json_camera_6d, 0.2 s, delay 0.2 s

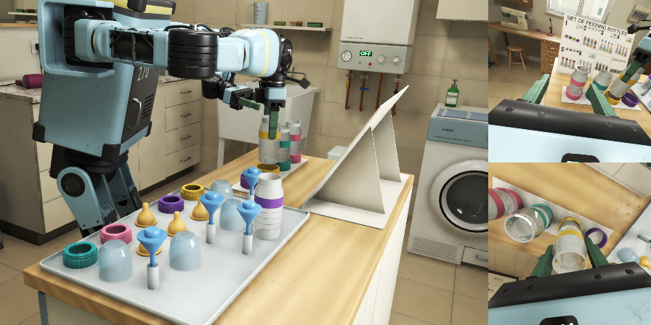R 69 -86 1185, -5 95 30, 15 31 -94, 56. L 61 -189 1427, 83 36 -42, -52 24 -82, 74. Base. Camera 416, 5 -95 -31
{"right": {"position": [0.069, -0.086, 1.185], "rotation": [0.987, 0.000, 0.160, 0.152, 0.308, -0.939], "gripper": 0.056}, "left": {"position": [0.061, -0.189, 1.427], "rotation": [0.195, -0.899, -0.393, -0.519, 0.245, -0.819], "gripper": 0.074}, "base": [0.000, 0.000, 0.000]}

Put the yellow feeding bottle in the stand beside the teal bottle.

{"right": {"position": [0.069, -0.078, 1.187], "rotation": [0.987, 0.007, 0.162, 0.152, 0.307, -0.939], "gripper": 0.046}, "left": {"position": [0.061, -0.189, 1.428], "rotation": [0.196, -0.899, -0.393, -0.519, 0.245, -0.819], "gripper": 0.074}, "base": [0.000, 0.000, 0.000]}
